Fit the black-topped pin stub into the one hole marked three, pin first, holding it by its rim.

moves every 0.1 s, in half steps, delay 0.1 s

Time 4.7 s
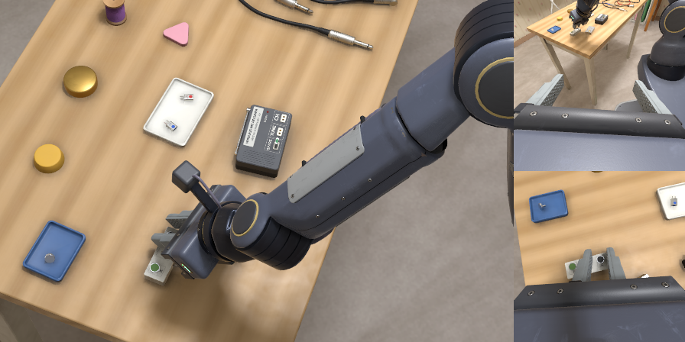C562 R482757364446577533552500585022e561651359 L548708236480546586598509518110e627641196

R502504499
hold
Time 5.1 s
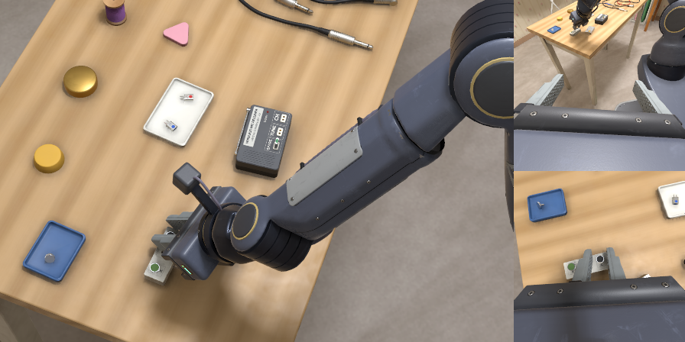C562 R482757364446577533552500585022e561652360 L548708236480546586598509518110e627641196

R502500499499500498487
hold
hold
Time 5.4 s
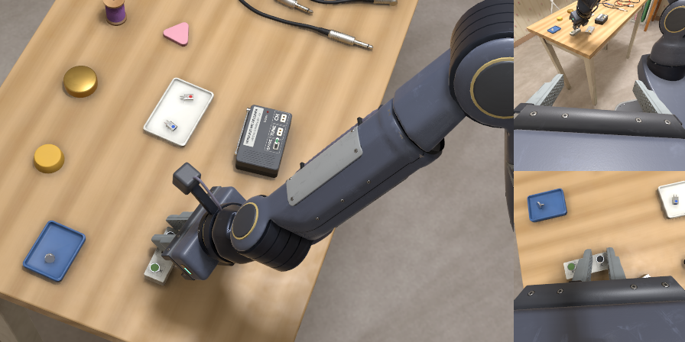C562 R482757364446577533552500585022e561652360 L548708236480546586598509518110e627641196

hold
hold
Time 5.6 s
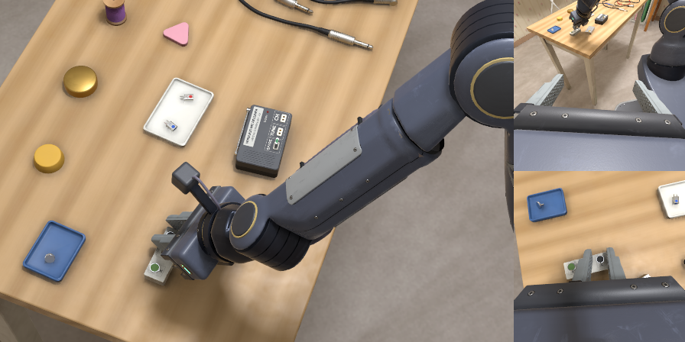C562 R482757364446578533552500585022e561652360 L548708236480546586598509518110e627641196

hold
R503498501
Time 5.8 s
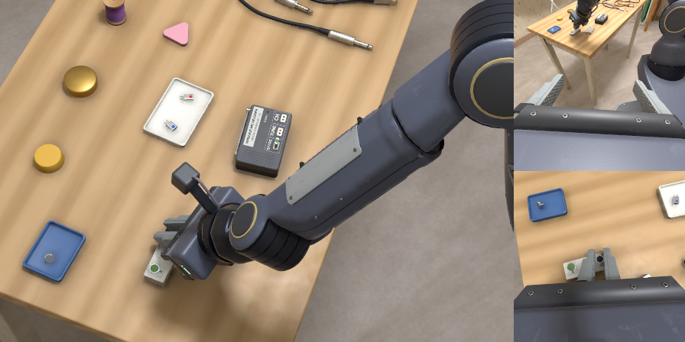C562 R482757364446578533552500585012e561652360 L548708236480546586598509518110e627641196

R503490501
R504480499
